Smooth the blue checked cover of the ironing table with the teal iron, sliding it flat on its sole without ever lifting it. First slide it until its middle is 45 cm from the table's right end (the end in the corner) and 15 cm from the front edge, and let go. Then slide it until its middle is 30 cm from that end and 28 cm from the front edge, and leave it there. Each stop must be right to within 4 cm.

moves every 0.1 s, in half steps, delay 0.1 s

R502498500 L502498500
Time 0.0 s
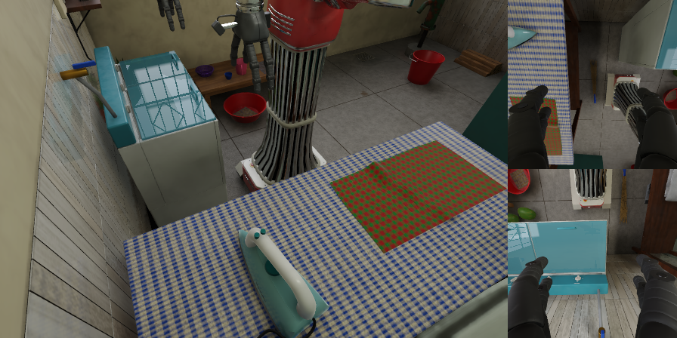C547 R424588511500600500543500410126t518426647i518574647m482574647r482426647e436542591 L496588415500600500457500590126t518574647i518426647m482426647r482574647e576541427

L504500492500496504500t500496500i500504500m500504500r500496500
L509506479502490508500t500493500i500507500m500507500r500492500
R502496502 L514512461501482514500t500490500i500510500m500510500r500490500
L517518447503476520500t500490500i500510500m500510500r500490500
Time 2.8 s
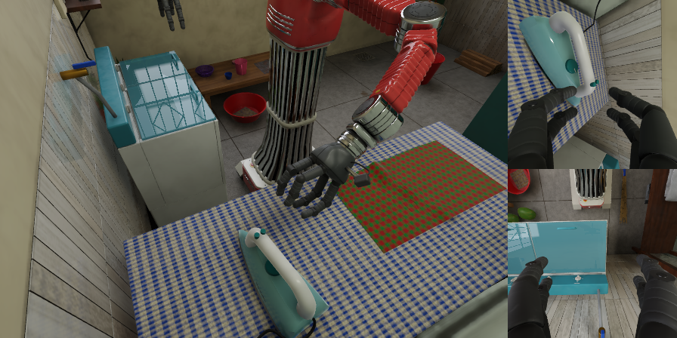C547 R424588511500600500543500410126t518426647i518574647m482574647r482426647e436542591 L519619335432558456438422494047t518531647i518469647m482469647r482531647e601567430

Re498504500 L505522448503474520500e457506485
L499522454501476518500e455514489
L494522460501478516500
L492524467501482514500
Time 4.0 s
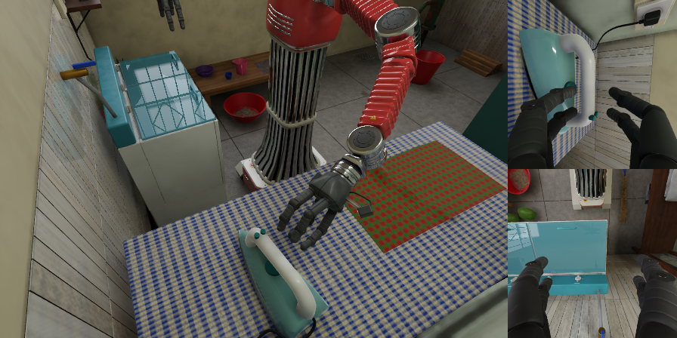C547 R424588511500600500543500410126t518426647i518574647m482574647r482426647e436542591 L519626319435546440457412479047t518531647i518469647m482469647r482531647e587570426

L504494504
hold
hold
L502496500
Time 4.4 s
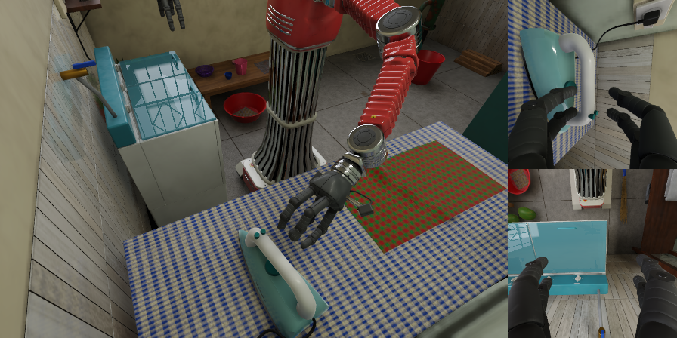C547 R424588511500600500543500410126t518426647i518574647m482574647r482426647e435542591 L519625320435546440457412479047t518531647i518469647m482469647r482531647e588569426

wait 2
R502496500 L502496502
Re502502500 Le504504500
Re502504500 L502496500e508508500
Re502510498 L502496500e508514500
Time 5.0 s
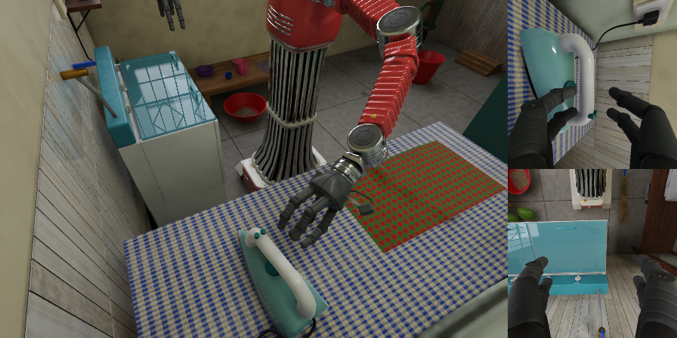C547 R424588511500600500543500410126t518426647i518574647m482574647r482426647e436542591 L519625320435546440457412479047t518531647i518469647m482469647r482531647e588569426

Re502512498 Le510516503
Re504514496 Le512518503
R502494502e504518496 Le514524503
Re506520494 L502494500e514530503
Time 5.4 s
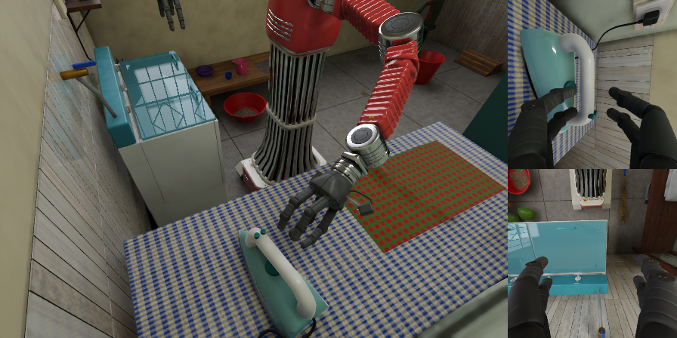C547 R424588511500600500543500410126t518426647i518574647m482574647r482426647e436544591 L519625320435546440457412479047t518531647i518469647m482469647r482531647e590573426

Re506520494 Le514534503
Re506522492 Le514536503
Re506522492 Le514538503
Re506522492 Le512540503
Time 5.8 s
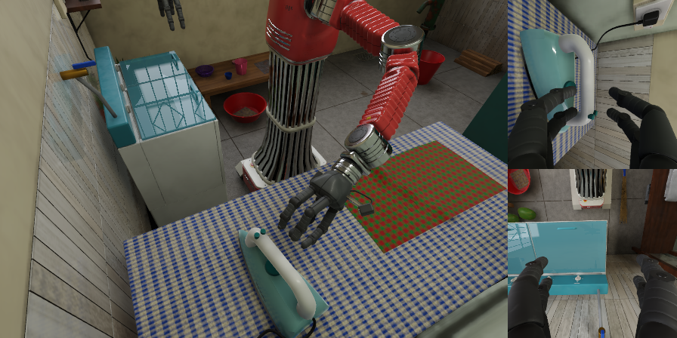C547 R425587511500600500543500410126t518426647i518574647m482574647r482426647e438549589 L519625320435546440457412479047t518531647i518469647m482469647r482531647e593580427

Re506522492 Le510542503
Re507522490 Le508540502
R502498500e507520490 Le506538502
Re506518492 L500498502e504534500
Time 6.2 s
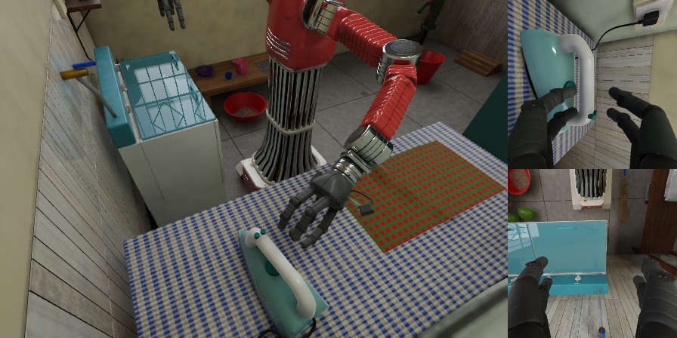C547 R425587511500600500543500410126t518426647i518574647m482574647r482426647e439554588 L519625320435546440457412479047t518531647i518469647m482469647r482531647e595589428

Re504518494 Le504532500
Re504514494 Le502526500
R502500500e504512494 L502498500e502520500
Re502508496 Le500514500
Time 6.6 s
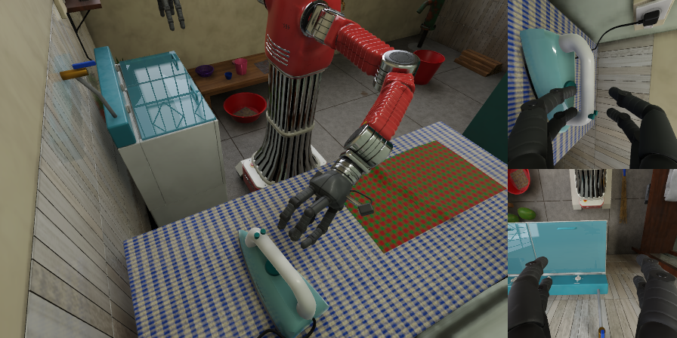C547 R425587511500600500543500410126t518426647i518574647m482574647r482426647e440557586 L519625320435546440457412479047t518531647i518469647m482469647r482531647e596595428

hold
hold
hold
L502500502
hold
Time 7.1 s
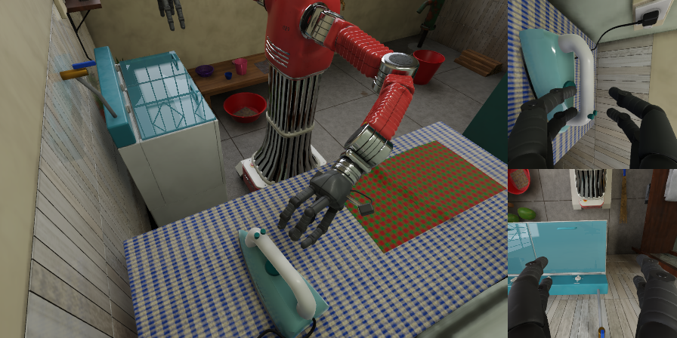C547 R425587511500600500543500410126t518426647i518574647m482574647r482426647e441558586 L519625320435546440458412479047t518531647i518469647m482469647r482531647e596597428

hold
L501508490502500500500
L497520476504500502500
L488526467
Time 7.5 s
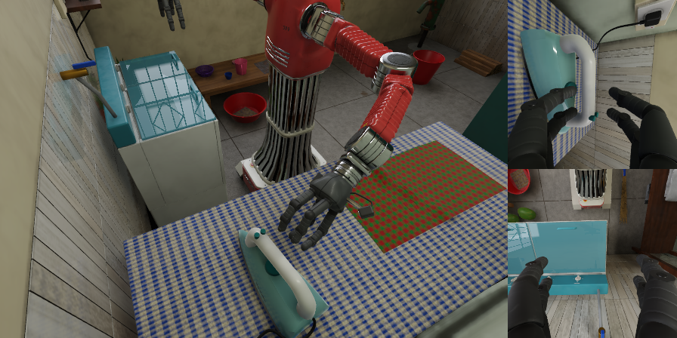C547 R425588511500600500543500410126t518426647i518574647m482574647r482426647e441558586 L519627318435546440458412478047t518531647i518469647m482469647r482531647e595597427

L480526465502498502500
L478522471
L479516479
L485510485
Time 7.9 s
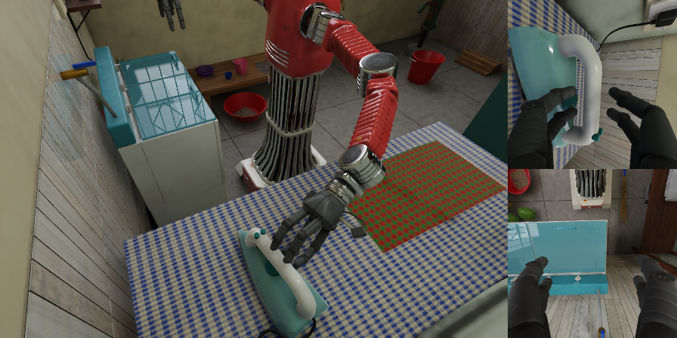C547 R424588511500600500543500410126t518426647i518574647m482574647r482426647e441558586 L514632311434546441459412477047t518531647i518469647m482469647r482531647e582596424

L490506491
L496500498
L500498500
hold
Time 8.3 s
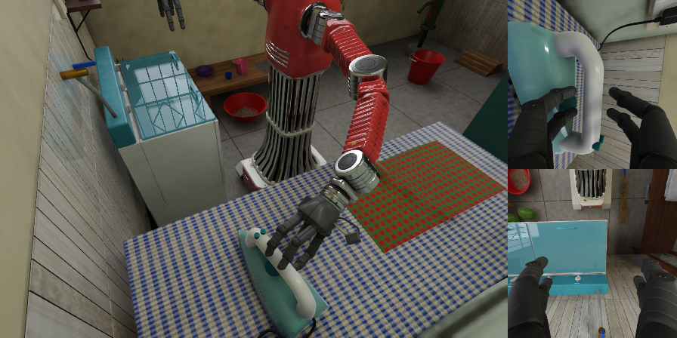C547 R425588511500600500543500410126t518426647i518574647m482574647r482426647e441558586 L512634310434546440459412477047t518531647i518469647m482469647r482531647e576597423

hold
Lt500498500i500502500m500502500r500498500
Lt500495500i500505500m500505500r500495500
Lt500492500i500509500m500509500r500491500
Lt500490500i500511500m500511500r500489500
L500498500t500489500i500512500m500512500r500488500
